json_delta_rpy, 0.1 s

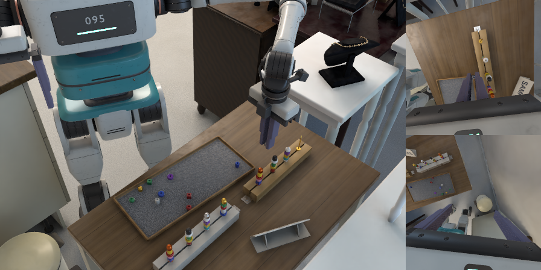R 425 -200 384, 0 0 -100, 0 -100 0, 128. L 427 381 100, 0 0 -100, 92 39 0, 12. Camera 1153 -36 966, -66 21 -72, 30 95 0

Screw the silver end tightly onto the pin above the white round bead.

{"left": {"position": {"x": 5.9, "y": 13.1, "z": 2.0}, "rotation": {"roll": 0.1, "pitch": 0.0, "yaw": 3.9}, "grip": 0.06}}
